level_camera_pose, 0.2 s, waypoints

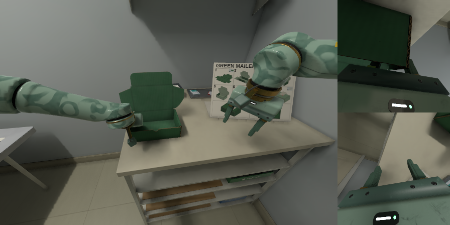R 232 245 288, 0 99 15, -72 -11 68, 72. L -169 350 416, -10 74 67, -99 0 -14, 50. Base. Head 6 34. Camera 1212, 0 56 83, 100 0 0
R558561322500599515428489568072 L458587354490574567401500486050 B500500500 E500500

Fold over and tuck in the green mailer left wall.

R558561322500599513435490575072 L458589355491574567401500486050
